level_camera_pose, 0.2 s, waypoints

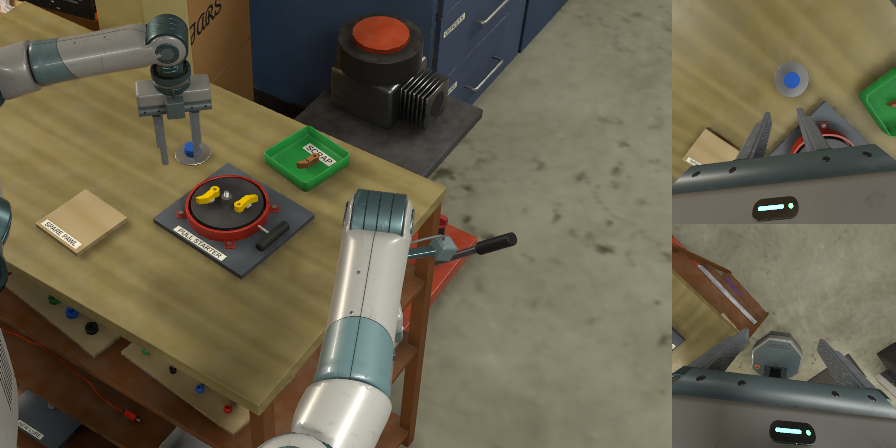R 60 1120 854, 0 100 0, 13 0 -99, 128. L -271 1329 1491, 0 100 0, 98 0 19, 48. Base. Camera 1382, 1 71 70, 100 -1 0
R515780464500600500513500401128 L432832623500600500598500519048 B500500500

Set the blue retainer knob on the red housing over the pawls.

L432832623500600500598500518048
